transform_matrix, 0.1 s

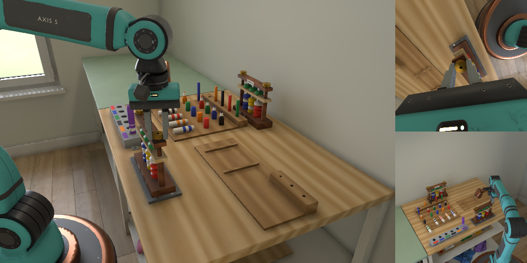R 400 -264 938, 0 0 -100, -87 49 0, 25. Base. Camera 134 -838 1258, 49 74 -45, 83 -56 -1
matrix: -0.490 -0.872 -0.004 0.400 -0.872 0.490 0.002 -0.264 0.001 0.005 -1.000 0.938; gripper: 0.025
base: 0.000 0.000 0.000

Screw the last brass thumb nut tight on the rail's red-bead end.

matrix: -0.882 -0.472 -0.004 0.400 -0.472 0.882 0.004 -0.264 0.001 0.006 -1.000 0.938; gripper: 0.000
